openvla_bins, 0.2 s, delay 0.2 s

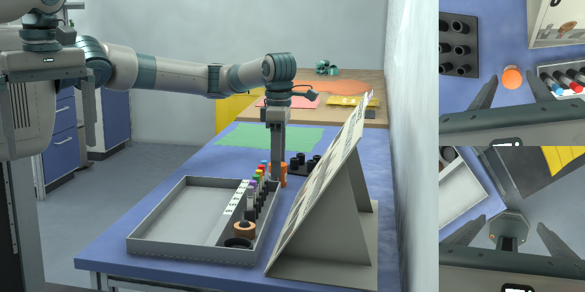R -293 -1 916, 1 96 27, -81 17 -56, 128. L 152 54 1354, 2 96 28, -23 27 -93, 70. Base. Camera 472, -1 -96 -27

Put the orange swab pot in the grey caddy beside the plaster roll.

128 128 128 128 128 128 255 128 129 128 128 128 128 88 128 128 128
